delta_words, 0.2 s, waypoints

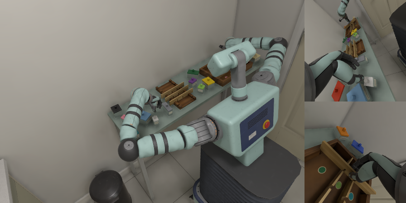R 508 907 1359, 0 100 4, 79 -2 61, 1, tips 13 32 104, 20 45 105, 5 45 104. L -80 836 834, 1 100 0, -56 0 -83, 26, tips 12 -20 105, 20 -59 105, 5 -58 106. Base. Camera 978, -9 68 73, 99 13 0

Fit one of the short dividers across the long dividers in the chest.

R right 2 up 8 away 1 tipaway 1 tipleft 1 close 1t501509497i499496499m499495498 L right 0 tipleft 1 close 1t500500500i500499500m500501500 B500501500
